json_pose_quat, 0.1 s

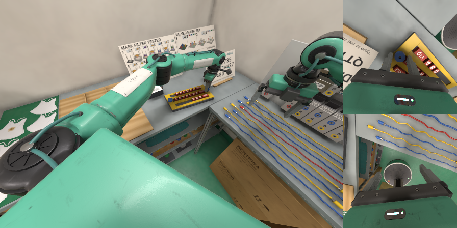R 560 -143 232, 0 0 -100, 0 -100 0, 110. L 803 135 55, -1 0 -100, -100 7 1, 41. Base. Head 29 51. Camera 123 37 559, 55 31 -78, 49 -87 0
{"right": {"position": [0.560, -0.143, 0.232], "rotation": [0.000, 1.000, 0.000, -0.001], "gripper": 0.110}, "left": {"position": [0.803, 0.135, 0.055], "rotation": [0.004, 0.681, -0.733, -0.002], "gripper": 0.041}, "base": [0.000, 0.000, 0.000], "head": [0.515, 0.888]}

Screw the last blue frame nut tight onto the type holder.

{"left": {"position": [0.803, 0.135, 0.054], "rotation": [0.004, 0.848, -0.530, -0.002]}}
